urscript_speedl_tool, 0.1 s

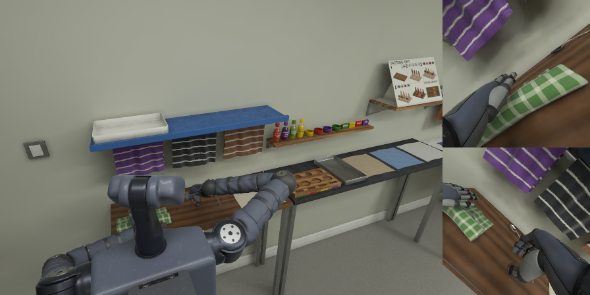R -136 843 1067, -10 98 18, -50 -21 84, 24, tips 15 27 124, 21 66 125, 4 66 125, -13 67 122, -27 69 109. L -400 961 1041, -17 88 45, 31 48 -82, 29, tips 56 -104 74, 27 -144 96, 5 -153 102, -18 -145 97, -40 -123 85. Base. Camera 1816, 0 45 89, 100 1 0

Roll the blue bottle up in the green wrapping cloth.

speedl(in_tool([0.000, 0.000, 0.000, 0.00, 0.00, 0.00]), a=5) # right
rq_move(191) # right
set_thumb([0.000, 0.000, 0.000]) # right
set_index([0.000, 0.000, 0.000]) # right
set_middle([0.000, 0.000, 0.000]) # right
set_ring([0.000, 0.000, 0.000]) # right
set_little([0.000, 0.000, 0.000]) # right
speedl(in_tool([0.007, 0.129, -0.063, 0.00, 0.00, 0.00]), a=5) # left
rq_move(177) # left
set_thumb([0.000, 0.000, 0.000]) # left
set_index([0.000, 0.000, 0.000]) # left
set_middle([0.000, 0.000, 0.000]) # left
set_ring([0.000, 0.000, 0.000]) # left
set_little([0.000, 0.000, 0.000]) # left
set_base([0.000, 0.000, 0.00])
